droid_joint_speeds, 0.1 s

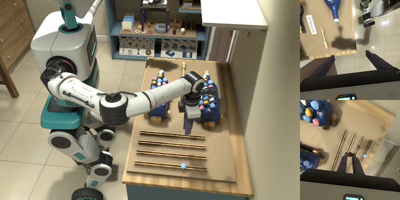R joints 102 43 -105 77 -80 85 27, 551 -292 155, 1 -1 -100, 11 -99 1, 19. L joints 129 66 -116 99 106 -97 114, 431 383 253, 0 0 -100, -99 12 0, 128. Torso joints 341. Base. Camera 385 -976 988, 1 72 -69, 100 -1 0

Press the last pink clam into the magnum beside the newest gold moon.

[0.14, 0.02, 0.13, 0.89, 0.00, 0.09, -0.07, 1.00, 0.00, 0.00, 0.00, -0.01, 0.00, 0.00, -0.01, 0.00, 0.000, 0.000, 0.000, 0.00]
